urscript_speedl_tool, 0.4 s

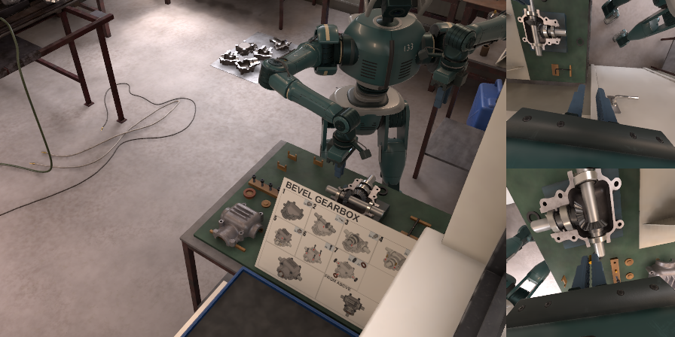R 259 1119 1150, 0 100 0, -58 0 -81, 6. L 544 897 1218, -1 100 0, 71 1 71, 22. Base. Camera 2157, -1 69 72, 100 1 0

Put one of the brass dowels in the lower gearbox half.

speedl(in_tool([0.196, -0.121, 0.018, 0.00, 0.00, 0.00]), a=5) # right
rq_move(255) # right
speedl(in_tool([0.000, 0.000, 0.000, 0.00, 0.00, 0.00]), a=5) # left
rq_move(204) # left
set_base([0.000, 0.000, 0.000])
